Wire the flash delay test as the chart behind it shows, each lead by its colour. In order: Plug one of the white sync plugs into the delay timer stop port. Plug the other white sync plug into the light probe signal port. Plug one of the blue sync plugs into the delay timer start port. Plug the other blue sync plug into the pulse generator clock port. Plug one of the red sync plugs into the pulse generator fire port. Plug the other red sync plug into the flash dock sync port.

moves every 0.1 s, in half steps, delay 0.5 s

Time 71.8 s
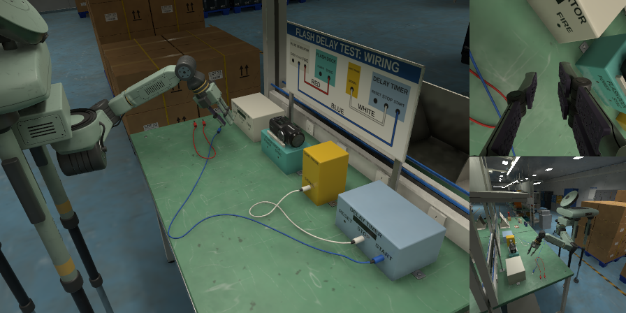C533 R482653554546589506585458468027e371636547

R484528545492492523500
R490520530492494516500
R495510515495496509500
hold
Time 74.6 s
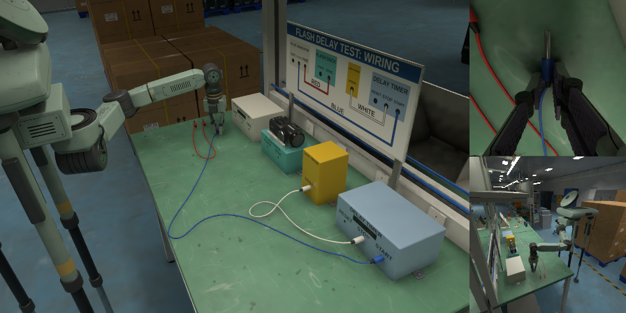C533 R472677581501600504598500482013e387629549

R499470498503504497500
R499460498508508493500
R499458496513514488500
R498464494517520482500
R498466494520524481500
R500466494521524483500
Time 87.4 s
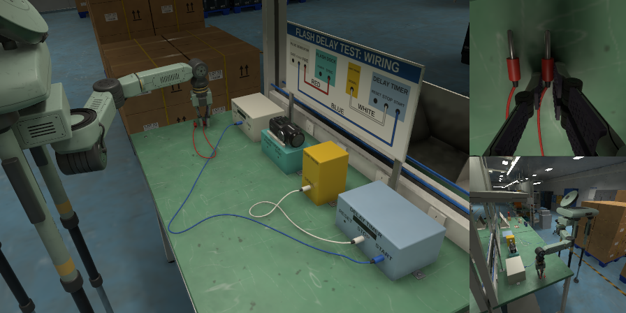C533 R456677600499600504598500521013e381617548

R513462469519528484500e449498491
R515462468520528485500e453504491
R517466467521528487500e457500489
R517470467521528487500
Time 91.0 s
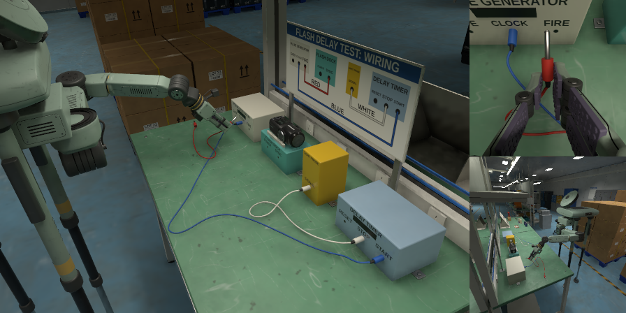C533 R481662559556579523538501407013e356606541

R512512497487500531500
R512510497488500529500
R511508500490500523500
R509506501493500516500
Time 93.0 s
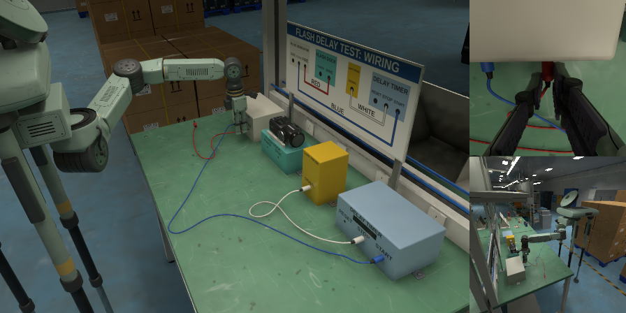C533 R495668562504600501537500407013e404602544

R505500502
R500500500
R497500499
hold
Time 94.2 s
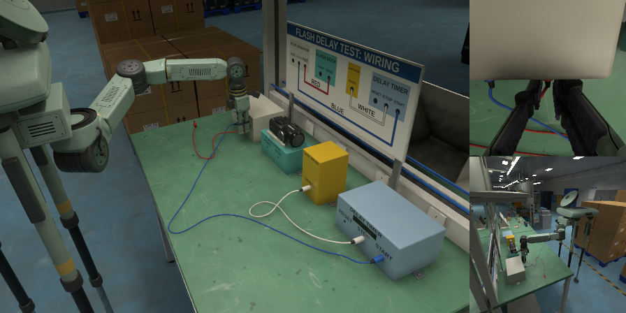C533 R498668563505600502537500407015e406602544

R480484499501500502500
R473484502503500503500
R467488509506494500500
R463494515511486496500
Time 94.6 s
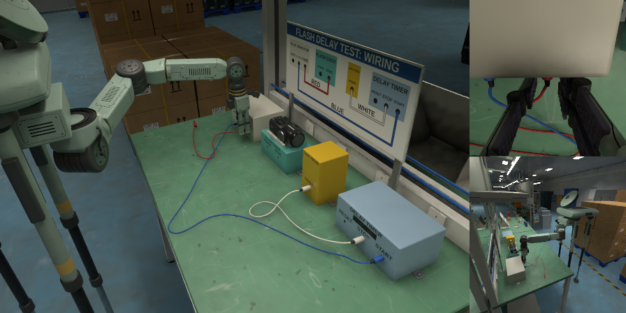C533 R498668562505600502537500407027e406602544

R463496519514482492500
R463498521515480490500
R463500521514476488500e442494500
R461502522514472486500e439510503
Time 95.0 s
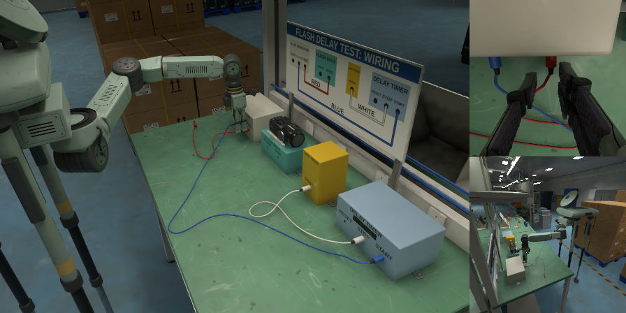C533 R493664563504600504537502407027e400599544

R462502524511472485500e440508501
R461500527508470484500
R458500530507468484500
R456500531504468483500
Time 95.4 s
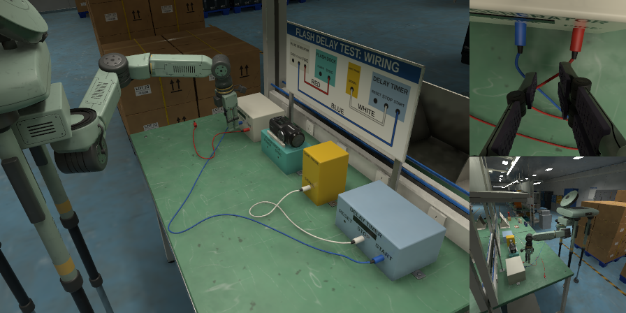C533 R486664566508599514549508413027e391596544

R453502534502468484500
R453502534498468486500
R454504536495468487500
R458504534491468489500
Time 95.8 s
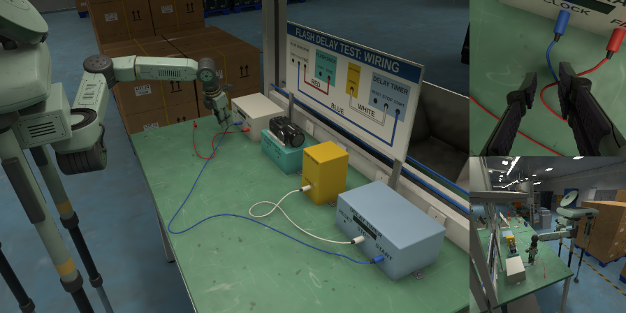C533 R476664573516595527570508429027e376596543

R460504534487466490500
R463502530486468493500
R464502529483468496500
R468502528482468499500
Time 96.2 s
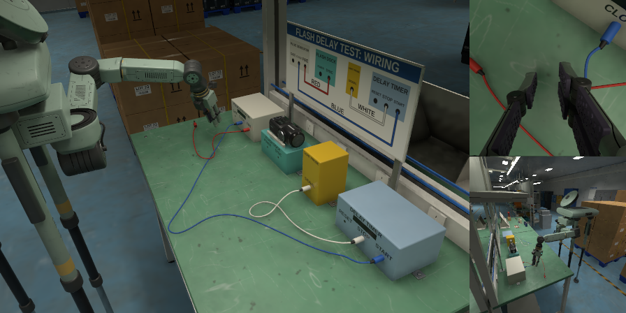C533 R467664579520593532584500446027e367597542

R471502525482468503500
R475502523483468505500
R479502522483470507500
R480504519483474507500
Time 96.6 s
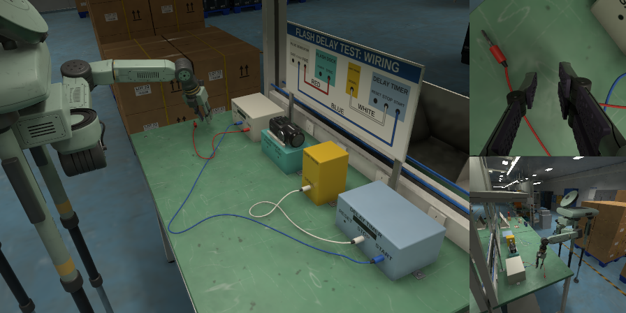C533 R457665587519594527595489472027e360599541

R483504518484476509500
R485504517486478512500
R488502513487482512500
R491502510490486508500
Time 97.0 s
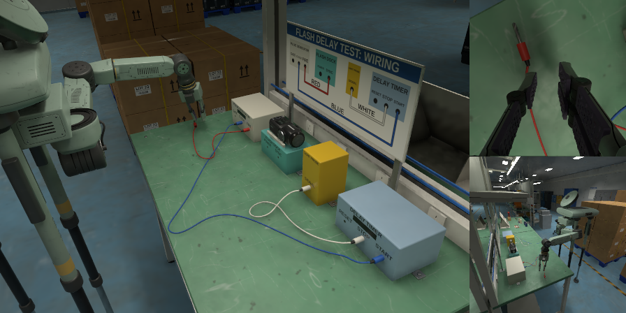C533 R451665593512598518599488497027e364600542

hold
R499502503499498503500
hold
R500500500
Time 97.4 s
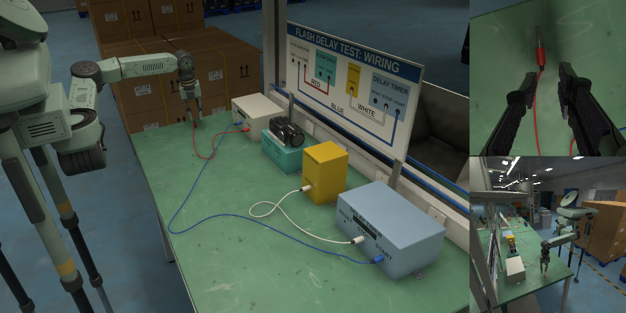C533 R448666596504600509599495514027e369601543

hold
hold
R500506500
R500516500
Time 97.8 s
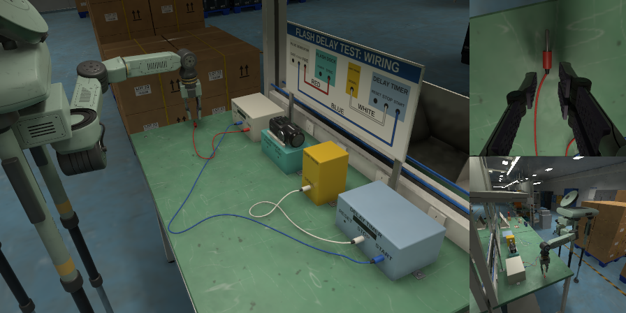C533 R447666598499600504598500521027e372601544

R500530500500498500500
R500538500
R500538500
R500536500
R500522500
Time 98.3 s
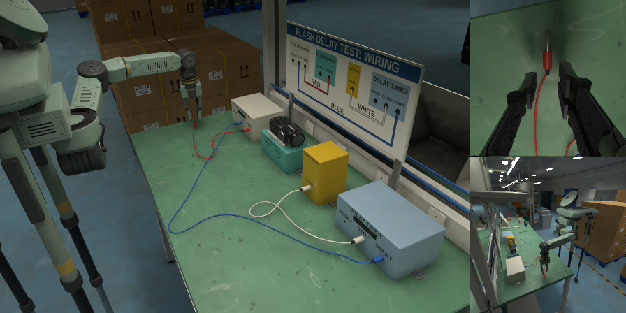C533 R447667598499600504598500521027e373601544

R500510500
hold
hold
R500500500500500500473
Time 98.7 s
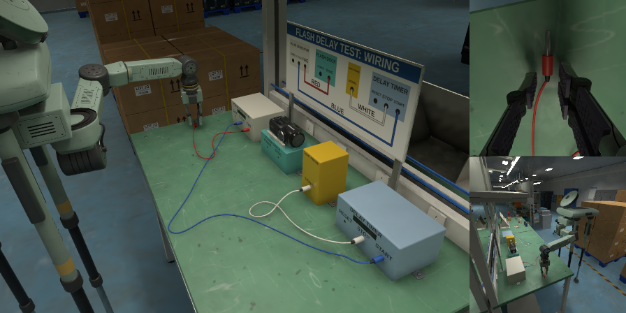C533 R447674598499600504598500522027e372605545

hold
hold
hold
hold
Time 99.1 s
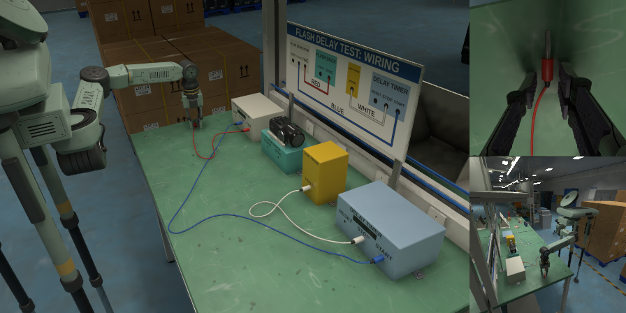C533 R447678598499600504598500522027e372606545

hold
hold
hold
R500492500
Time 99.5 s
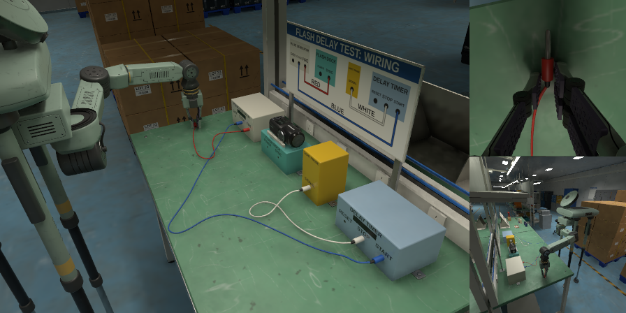C533 R447678598499600504598500522014e372606545

R500482500
R504468494503504497500
R510456483506508493500
R516452470512514487500
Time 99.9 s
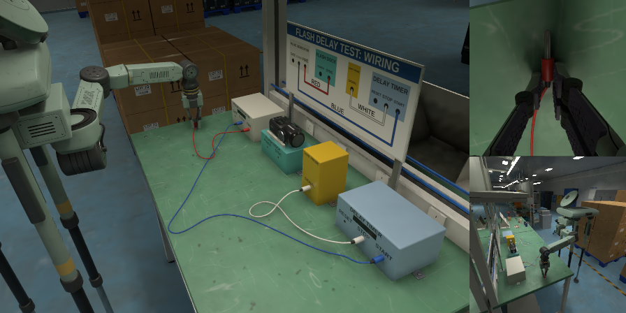C533 R447678598499600504598500522013e372606545

R521456461516520481500
R523460456514522477500
R527462450513522473500
R531464449513522473500
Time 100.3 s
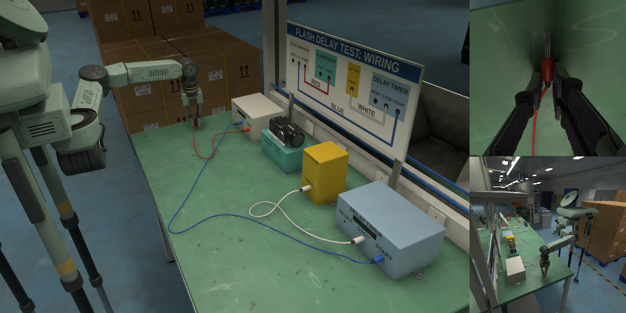C533 R447674597500600505598499521013e372604545

R530466447513522473500
R531472444513524473500
R533478443513524473500e456528488
R535488443516524474500
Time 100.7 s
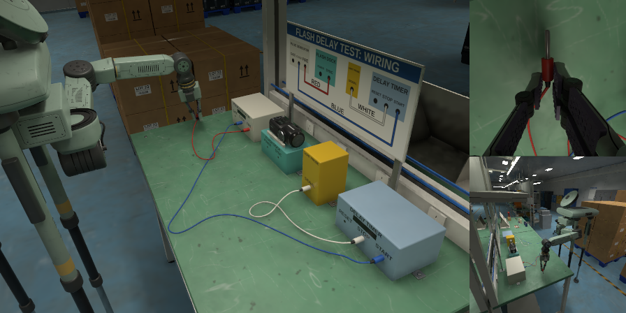C533 R451664589514598515599485506013e361599541

R536498440518524475500
R539502437519524477500
R539502432520524479500
R541504432520522481500
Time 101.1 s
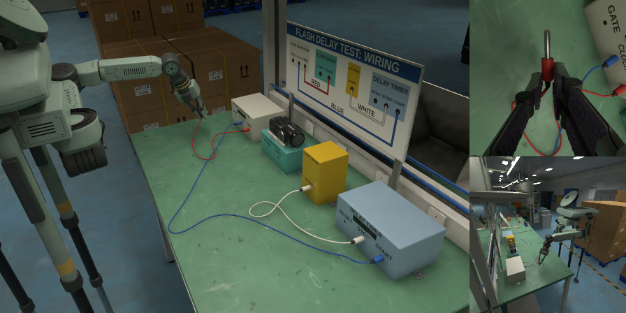C533 R458657577536591521593466487013e349600537

R543504431523522482500
R545502426526522483500
R545502424526522485500
R544502428520522490500
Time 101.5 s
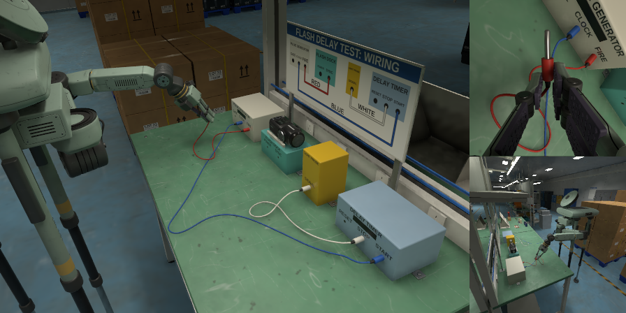C533 R466655564556579524581453465013e342606535

R545502426515526494500e536516520
R546500427510526498500e545496521
R547500429507526501500
R546500427510524504500
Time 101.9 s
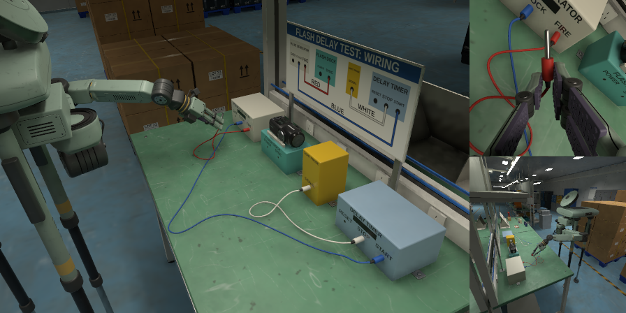C533 R475656548570566526567451444013e342612536

R546502427518520508500e575478526
R543504431525516509500e593468521
R540508434532512511500e608466517
R535512443535508512500e612464511
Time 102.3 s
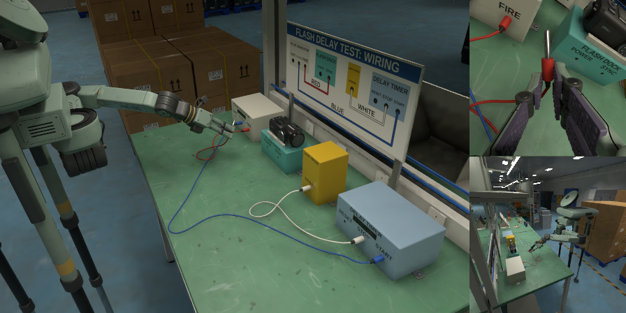C533 R487656530578559519551456426013e353615541

R527514455533506513500
R520510468528504510500
R511506480521502509500
R506502489510502504500
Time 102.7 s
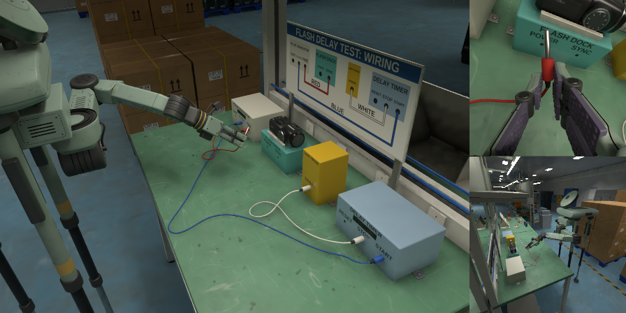C533 R495657516577561516542469415013e367611545

hold
hold
R498500501500500500500
R500502500
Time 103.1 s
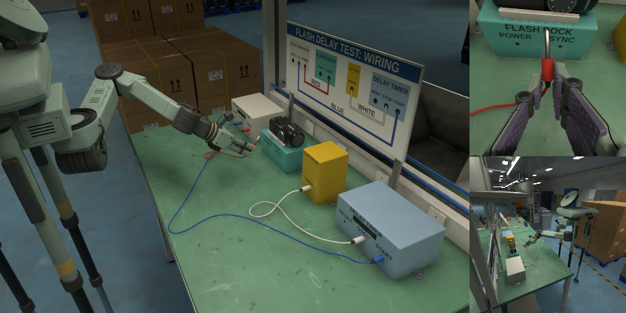C533 R502659506573562527539495408013e389604546

R503504501499500507500
R506506500495500515500
R508506499490500523500
R510508498487500531500
R512510497486500534500e537500496
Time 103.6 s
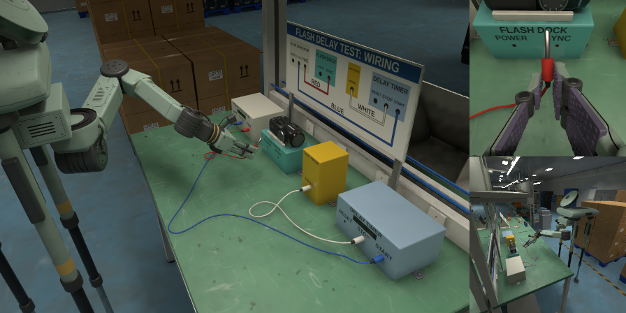C533 R502659504572562530538500408013e393602545

R511512496486502534500e542518498
R511514496486502536500e547508494
R512512497486500536500
R512512497486500536500
